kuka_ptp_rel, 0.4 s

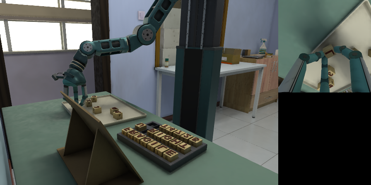R joints 25 26 57 23 -49 143, 547 -186 39, 0 0 -100, -100 -3 0, 21, tips 0 -9 152, 33 19 153, -8 5 153. Torso joints 770. Base. Camera 960 600 332, -69 -68 -27, -70 71 1

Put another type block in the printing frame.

PTP_REL {A1 0.06, A2 -0.82, A3 8.80, A4 1.64, A5 -9.71, A6 -3.15}
GRIP(6.0)
